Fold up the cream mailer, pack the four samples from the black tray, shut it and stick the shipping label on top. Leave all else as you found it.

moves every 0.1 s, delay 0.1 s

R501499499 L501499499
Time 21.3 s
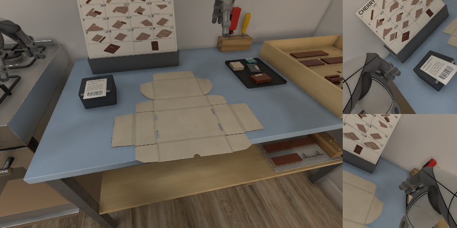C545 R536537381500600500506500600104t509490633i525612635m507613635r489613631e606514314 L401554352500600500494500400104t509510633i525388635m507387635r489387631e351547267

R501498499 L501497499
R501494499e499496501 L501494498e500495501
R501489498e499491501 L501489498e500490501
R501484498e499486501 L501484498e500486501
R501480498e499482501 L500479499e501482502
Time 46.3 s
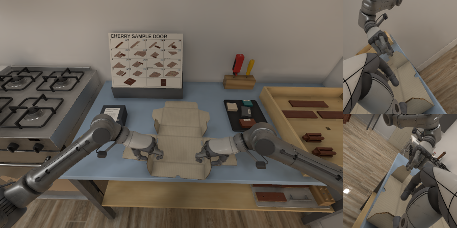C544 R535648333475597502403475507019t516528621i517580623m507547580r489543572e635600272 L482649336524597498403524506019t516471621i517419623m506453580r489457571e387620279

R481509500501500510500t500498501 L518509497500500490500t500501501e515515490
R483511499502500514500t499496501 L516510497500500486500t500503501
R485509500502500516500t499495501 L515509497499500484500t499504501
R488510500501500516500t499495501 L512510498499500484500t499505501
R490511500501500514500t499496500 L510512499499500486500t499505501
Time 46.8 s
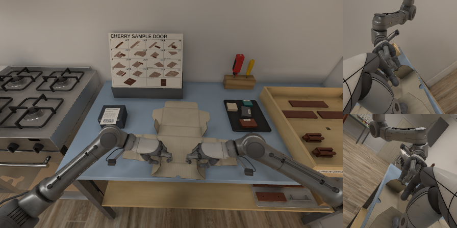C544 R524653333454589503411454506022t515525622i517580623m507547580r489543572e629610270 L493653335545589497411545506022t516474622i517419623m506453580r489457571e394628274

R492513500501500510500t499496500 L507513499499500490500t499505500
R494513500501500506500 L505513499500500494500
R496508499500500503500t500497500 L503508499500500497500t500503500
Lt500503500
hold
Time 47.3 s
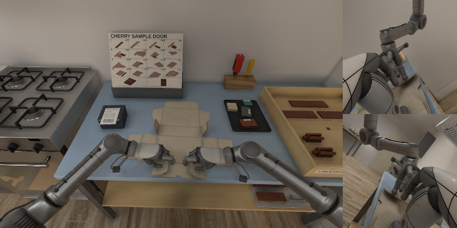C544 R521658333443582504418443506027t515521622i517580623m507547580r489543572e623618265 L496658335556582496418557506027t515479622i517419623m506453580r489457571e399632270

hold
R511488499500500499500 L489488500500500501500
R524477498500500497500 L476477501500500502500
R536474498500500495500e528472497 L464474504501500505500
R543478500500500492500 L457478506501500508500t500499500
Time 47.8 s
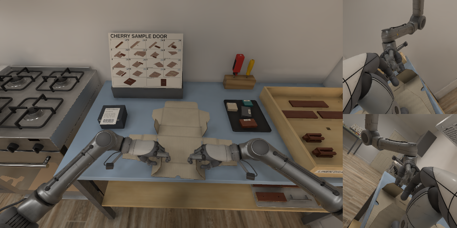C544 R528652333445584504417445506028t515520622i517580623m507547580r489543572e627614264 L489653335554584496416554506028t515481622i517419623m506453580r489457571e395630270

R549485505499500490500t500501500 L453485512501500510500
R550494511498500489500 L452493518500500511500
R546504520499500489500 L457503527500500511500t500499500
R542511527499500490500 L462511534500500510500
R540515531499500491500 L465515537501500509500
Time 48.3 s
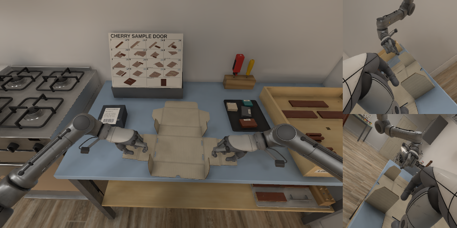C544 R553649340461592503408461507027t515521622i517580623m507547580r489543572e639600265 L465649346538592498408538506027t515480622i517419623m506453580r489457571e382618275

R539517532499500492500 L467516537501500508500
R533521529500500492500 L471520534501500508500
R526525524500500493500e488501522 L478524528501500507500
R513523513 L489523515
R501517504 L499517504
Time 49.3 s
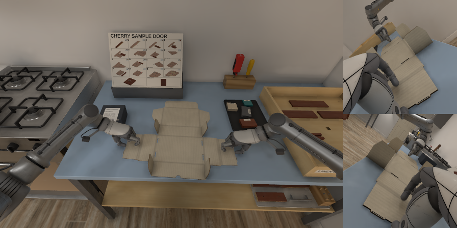C544 R568664355474597502404474507028t515520622i517580623m507547580r489543572e632600276 L453664363525597498403525507028t515480622i517419623m506453580r489457571e387614287

hold
R497498500 L502497499t501497500
R498494499t501504501 L501493499500500499500t501496500
R498489499501500505500 L501489499499500495500t501494500
R497486499501500510500t501506500 L502486498499500490500
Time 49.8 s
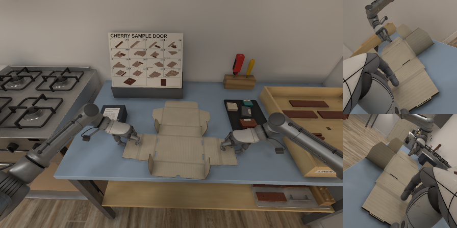C545 R567662355474596502404474507030t514517623i517580623m507547580r489543572e633600276 L453662363526597499404526506030t514483622i517419623m506453580r489457571e387614287

R496484499501500513500 L503485498499500488500t501493499
R494484499501499513500t502509499 L505484498499500488500t502492499
R493484500501499513500 L507484498499500487500t502490499
R491484500501500513500t502512498 L508485498499501487500t502489499
R490486500501500512500t502514498 L509487498499501488500t502487499
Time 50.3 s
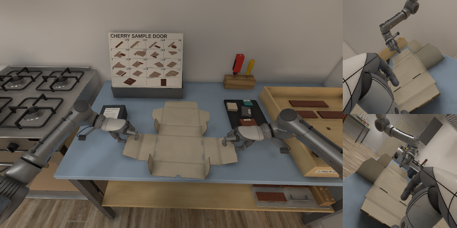C544 R565653356453588504412452507033t514515623i517580623m507547580r489543572e632603273 L455653363547588497412547506032t514484622i517419623m506453580r489457571e387615286

R490490499501499510500t503515498 L509490498499500490500t502487499
R496499498500499503500 L503500498500500497500t502487499
R503509497499500497500t502510500 L496509498500500503500
R508514497499500495500e501496503 L491514498500500505500
R510514497499500496500t500503501 L488515499500500504500t500497501
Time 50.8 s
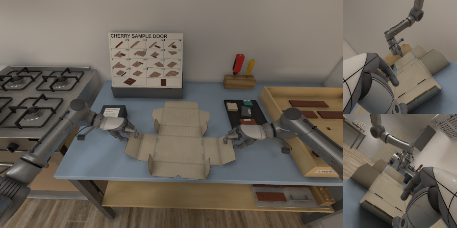C544 R567653355451587503413451506021t516527620i517580623m507547580r489543572e632603273 L454653363548588497413548506021t516473621i517419623m506453580r489457571e387615286

R511509498500500498500t500502502 L487514499500500502500t500499501
R511503498500500499500t500500501 L488512499500500501500t500500501
R508496498500500498500t499495501 L494513499t499505501
R505492498500500496500t499493500 L501513499t499506501
R502493499 L503509499t499506500
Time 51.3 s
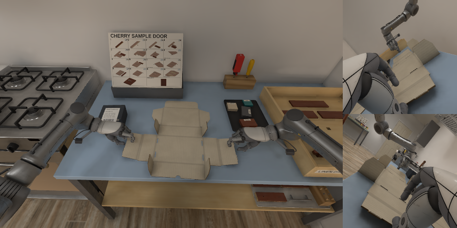C545 R572655355455589503411455507023t515524622i517580623m507547580r489543572e634601272 L450661363546589497412546506024t515476622i517419623m506453580r489457571e388616286

hold
R500499499
Rt500499500
R498497499500500499500
R488487500500500495500
R475478501499500492500
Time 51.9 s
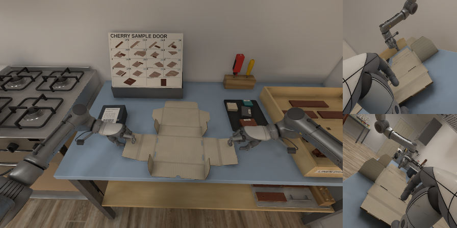C545 R571654355456590503410456506026t515521622i517580623m507547580r489543572e634600273 L450662363546589497411546506027t515479622i517419623m506453580r489457571e388617286

R460482502499500490500
R449494503500500489500
R444504504500500489500e482500528
R443510504500500490500e476504530
R443513503500500491500e470508531
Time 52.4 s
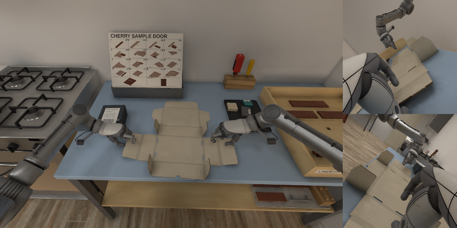C545 R551649356474596501404474507027t515521622i517580623m507547580r489543572e631596282 L450662363546589497411546506027t515479622i517419623m506453580r489457571e389617286

R444515503500500492500
R448521503500501493500
R454528502500501495500
R466526501500500497500
R479518501501500498500 L502499499
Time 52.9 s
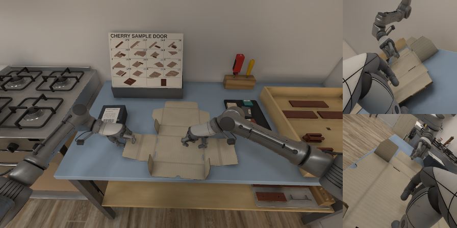C545 R524660358488599500401488508027t515521622i517580623m507547580r489543572e614603295 L451662363546589497411546506027t515479622i517419623m506453580r489457571e389617285

R490509500 L510499498
L516497497
R501502498 L515491498500500498500
Rt500501501 L510484499500500496500
L508478499500500493500
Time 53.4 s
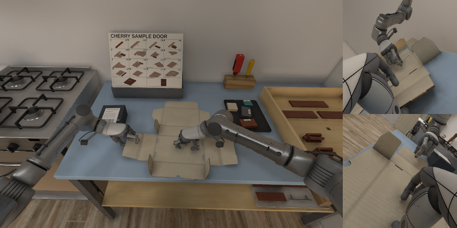C545 R518665359490599501401490507027t515521621i517580623m507547580r489543572e608606297 L455661363547588497412547506027t515479622i517419623m506453580r489457571e390618286

L510475498499500491500
L514472498499500490500
L519469498499500489500
Rt500501502 L524469497499500488500t500498500
L530470497499500488500
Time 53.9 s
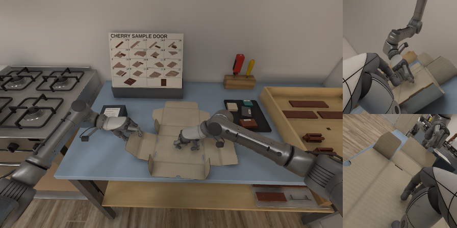C545 R518665359490599501401490507027t515521622i517580623m507547580r489543572e609606297 L463645362562578496422562505028t515480622i517419623m506453580r489457571e392619285

L536474497500500491500e513505506
L542479496500500495500e514504508
L546486496t500498501e517506509
L547493495
L545501495
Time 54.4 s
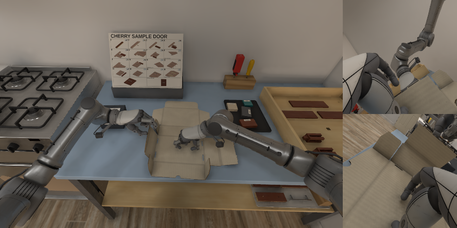C544 R518664359490599501401490507026t515521622i517580623m507547580r489543572e609606298 L482634361570571495429570505027t515479622i517419623m506453580r489457571e398622288

L539505496
L519504498500500501500
Rt500500501 L497500499501500503500
L478496501501500508500t500500499
Rt500499501 L467495502501500513500t500501499
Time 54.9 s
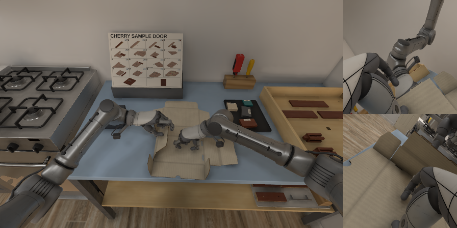C544 R518664359490599501401490508026t515522622i517580623m507547580r489543572e608605298 L494635360567574495426567505025t515478623i517419623m506453580r489457571e401622290

L459500503501500516500
R501501498 L454506502502500517500t500501500
R507492498500500502500 L457514502501500515500t500501500
R515481497500500503500 L464519500501500511500
R524477497500500505500t500500499 L471519488501500509500
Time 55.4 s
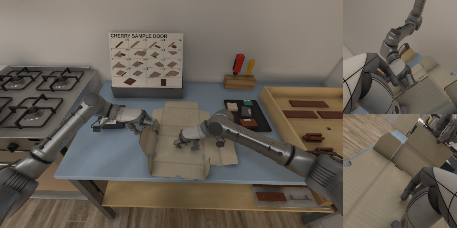C545 R519663359489599501401489507027t515521623i517580623m507547580r489543572e610605297 L474638362547588497412547506026t515479622i517419623m506453580r489457571e390614290

R531480496500500506500 L475514474501500509500
R536485496501500506500 L483505460500500509500
R539490495500500507500 L495497453500500508500
R540492496500500507500 L515495457500501508500
R540494497500500507500 L533495467500501508500
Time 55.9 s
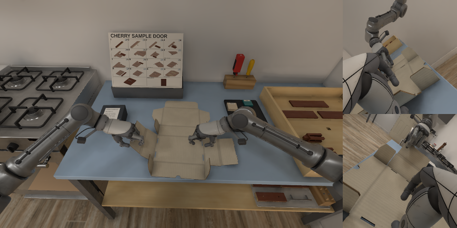C545 R535654357479598502403479507027t515521622i517580623m507547580r489543572e623600289 L462644347532595498405532506027t515479622i517419623m506453580r489457571e379612278

R540494497500499507500 L545496479500500509500
R541495497500499507500 L551496486501500509500
R540496496500500507500 L553499490501500508500
R539499496500500508500e510499485 L552505491501500507500
R540502496501500509500e507501487 L548515493501500505500
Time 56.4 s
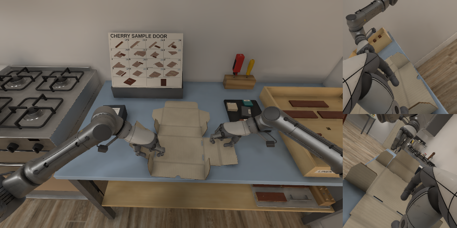C545 R557651356465593503407465507027t515521622i517580623m507547580r489543572e633599276 L487643336515599499401515506027t515479622i517419623m506453580r489457571e391617288

R537506496501500509500 L542526495500500503500
R526516497500500506500 L530537497500500502500
R512524498500500504500 L518543497
R501523499 L507537498
R496516499 L501526499
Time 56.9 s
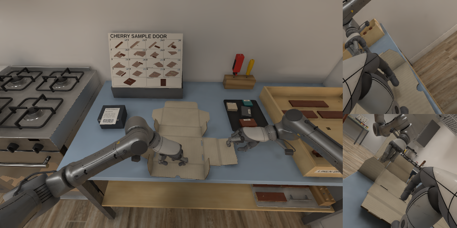C544 R570657355453588504412453507027t515521622i517580623m507547580r489543572e632603273 L503658334509600499401509506027t515479622i517419623m506453580r489457571e403624290

R496508499 L499513499
hold
R499499500500500500500 Lt500500501
hold
R498499499 Lt500500502
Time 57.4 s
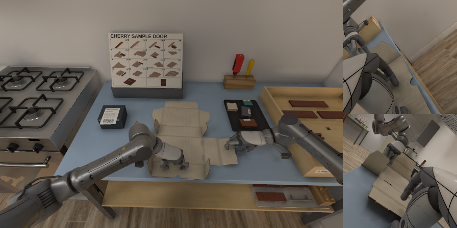C544 R570662355453588504412453507027t515521622i517580623m507547580r489543572e630605274 L504665334509600499401509507027t515479621i517419623m506453580r489457571e405626288

R491499500
R484498500
R485491500500500502500
R490484500500500504500
R492478500501500507500e501497502 Lt500500502
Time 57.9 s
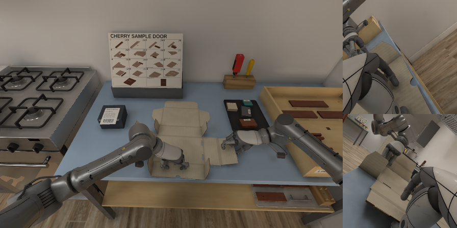C544 R565661355452588503413452507027t515521622i517580623m507547580r489543572e629606274 L504665334509600499401509506027t515479622i517419623m506453580r489457571e405626288

R490474500501500509500
R486472501501500510500
R481470501501500511500
R475469502501500512500
R470470502501500512500t500502500
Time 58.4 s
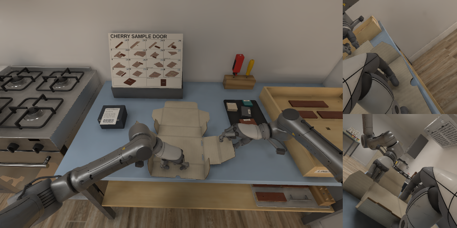C544 R558647356439579505421439506028t515520622i517580623m507547580r489543572e629606274 L504665335509600499401509506027t515479622i517419623m506453580r489457571e405626288

R464474502500500508500e491505508
R459479502500500505500e491503512
R454486502t500502500
R452492503t500502500
R454499503
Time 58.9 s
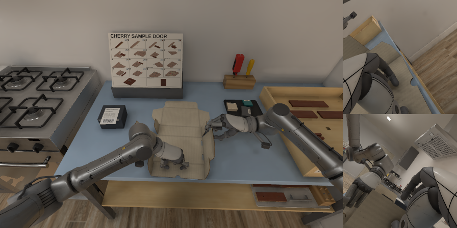C544 R536634358429571505430429505026t515521622i517580623m507547580r489543572e623609279 L504664335509600499401509506027t515479622i517419623m506453580r489457571e405626288

R462504502
R481504500500500499500 Lt500501501
R502500499500500497500e504493503
R521497498500500492500e517481501
R533495497499500487500t500499500
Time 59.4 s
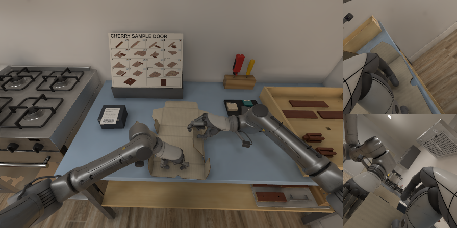C544 R526635358432573504427432506025t515522622i517580623m507547580r489543572e622608282 L505664334509600499401509506026t515478622i517419623m506453580r489457571e406626288

R541500496499500483500 Lt500502502
R545507495499500482500 L499500499
R542515496499500485500t500499500 L498485499
R536520494499500489500e512488494 L494467499
R528519483499500491500e514489487 L484457500500500499500t500500499
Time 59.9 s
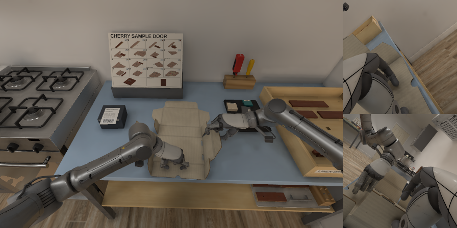C544 R547638357453588504412453506026t515521622i517580623m507547580r489543572e632597280 L504662334509600499401509506028t515480624i517419623m506453580r489457571e405626289

R522513469499500491500 L473456500500500498500t500499498e477483504
R510504456500500492500 L461464500500500497500e468482496
R499497451499500492500 L452474500e462481490
R486493457499499489500 L447485502499500498500
R477491469499499486500 L446494503
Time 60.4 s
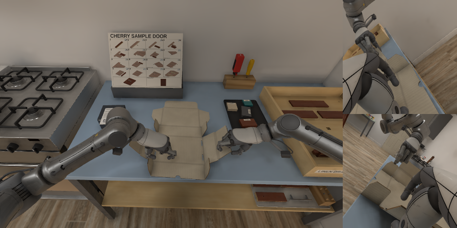C544 R556644340467594503406467507026t515521622i517580623m507547580r489543572e642589268 L489643335512599500401512506027t515479622i517419623m506453580r489457571e390617288

R476491481499500487500 L454499504
R481493491499500491500 L467499502
R489497496499500495500 L483499501
R497499498
hold
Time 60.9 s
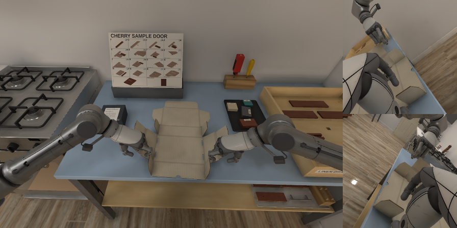C544 R548641331486599501401486507026t515521622i517580623m507547580r489543572e644585272 L470641336514599499401514506027t515479622i517419623m506453580r489457571e377609280

hold
hold
Lt499502503i500496504m500500505r500500501
Lt497510510i502486511m499499522r500502514
Lt495522512i503475512m499477545r499492540
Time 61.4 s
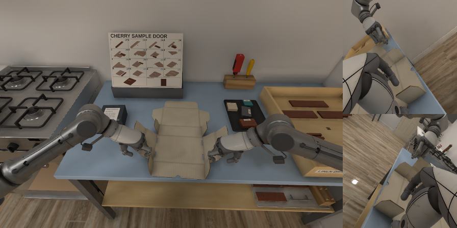C544 R548641331486599501401486507026t515521622i517580623m507547580r489543572e643585272 L469641336513599499401513506030t514481624i517417626m506453583r489457572e377609281

Lt495525507i507475506m500443548r497452557
Lt497520501i505487501m501439531r499433544
Li505494499m501458510r501442519
Lt499505499m501482500r502475501
Lm500494500r501489499
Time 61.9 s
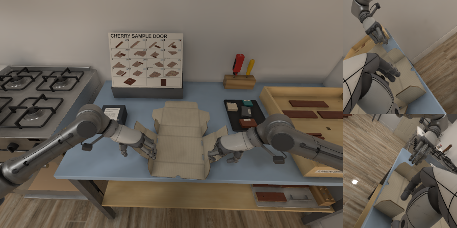C544 R548641331486599501401486507026t515521622i517580623m507547580r489543572e643585272 L469641336513599499401513506102t509509633i524389635m506391635r488394632e377609281

hold
hold
Rt499498503i500504504m500500504r500500501
Rt497490509i502515511m499501521r500498514
Rt495478512i502525512m498523545r499508539
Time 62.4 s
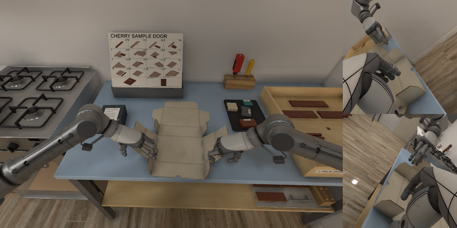C544 R548641331486599501401486507032t514518626i517586629m506546587r489542575e643585272 L469641336513599499401513506104t509510633i525388635m506387635r489387632e377609281

Rt495475508i504526506m500557548r497548557
Rt496479502i506513502m501561532r499567544
Ri506506499r501559519
Ri504502500m501518500
Rr501511499
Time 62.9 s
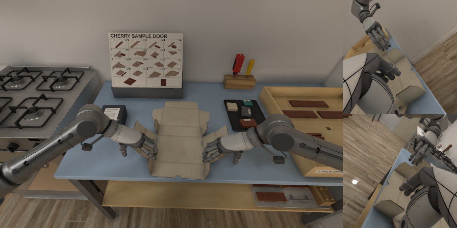C544 R548641331486599501401486507102t509491633i524609636m506608636r488607632e643585272 L469641336513599499401513506104t509510633i525388635m506387635r489387632e377609281

R499499499t500503501i501502500m500499500r500499499 L500499499501500500500t501495501i500503501m500502500r500501500
R496501499502500498500t501507501i500496500m500493500r500494500 L503501498503500502500t501492501i500507501m500505500r500505500
R492503499505500497500t502510500i500492500m500490500r500490500 L507502498505500503500t502489501i500510500m500508500r500508500
R487504499507501495500t502511500i500491500m500489500r500490500 L512503498508500503500t502489500i500510499m500510500r500510499
R485504499508501494500t502509500m500489500r500489500 L515505497509500504500t502489500i500509499m500511500r500511500
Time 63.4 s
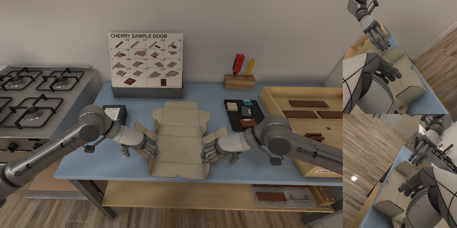C544 R546642331489599505401489507089t510499634i525604637m506604635r489604632e642586272 L471642336510599504401510507089t510500634i525397636m506394635r489393632e378610281

R484504499510500494500t501509500i500494499m500489500r500489500 L516505496510499505500t502489500i500509500m500511500r500511500
R484505499510500494500t502510500i500492500m500489500r500489500 L515505496511499504500t502489500i500510500m500511500r500511500
R486506498510501495500t502510500i500490500m500489500r500489500 L513506496511500503500t502489500i500511500m500511500r500511500
R488506498510501496500t502510500i500490500m500489500r500489500 L511506497511500503500t502489500i500511500m500511500r500511500
R491507498511500497500t502510500i500489500m500490500r500495500 L509507497511500502500t501491500i500511500m500511500r500511500
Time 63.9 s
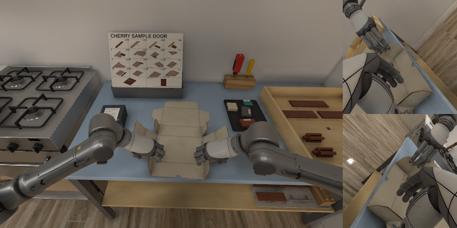C544 R538645331500598522400498507059t513514634i525592636m506586635r489586632e637595274 L478645336503597523400501507055t513484634i525413635m506411635r489411631e383616280

R494508498511500498500t501509500i500489500m500495500r500495500 L506508497511500501500t500498500i500505500m500505500r500505500
R496509497511500498500t500502500i500495500m500497500r500496500 L503509497511500500500t500499500i500504500m500505500r500505500
R498509498512500499500t500502500i500495500 L501510497511500499500t500499500m500501500r500503500
R498510498512500499500t500502500m500498500 L501510498511500499500t501486498i499508499m500504499e504515475
R498511498511500499500t501512498i500492499m500496499 L501510498512500499500t500499500i500501500m500502500e505514475
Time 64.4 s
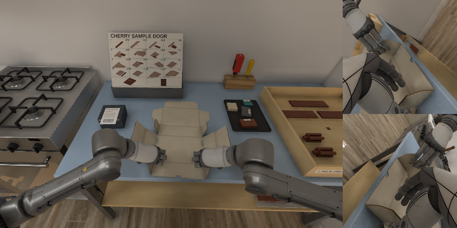C544 R536650332503591541400500507041t514522634i525580636m506578635r489579632e634606267 L481650336502591541400499507041t514478634i525422635m506420635r489421631e386622272

R498510498511500499500t500501500i500498500m500499500 L501510498512500499500t500494499i500504499m500503499e504512476
R498510498511500499500m500501500 L501510498511500499500t499506501i501497501m500500501
R499508498509500499500t499495501 L501508498509500500500
R499505498506500499500 L500505498506500500500t499504501
R500502499504500500500 L500502499i500499500
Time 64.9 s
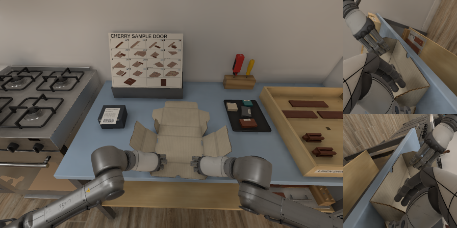C544 R535654332504582557400500507037t514524634i525577636m506578635r489578632e630615256 L482654336503582557400499507037t514476634i525423636m506422636r489421631e388629261

hold
hold
hold
Rt500502500i500497500m500498500r500498500 Lt500497500i500502500m500503500r500502500
Rt501505500i500494500m500495500r500495500 Lt501494500i500505500m500506500r500505500
Rt501505500r500495500 Li500505500r500505500
